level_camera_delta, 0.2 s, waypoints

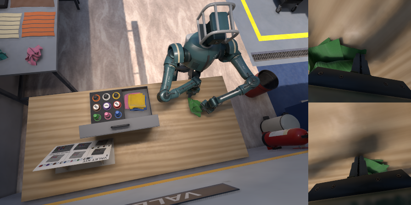R 443 1257 490, 4 97 -22, 98 0 20, 2. L 555 1272 371, -1 100 0, 63 0 -78, 2. Base. Camera 1287, 9 94 32, 99 -10 0

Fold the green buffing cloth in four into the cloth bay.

R498490499501500500501 L505490499500500499501 B500500500
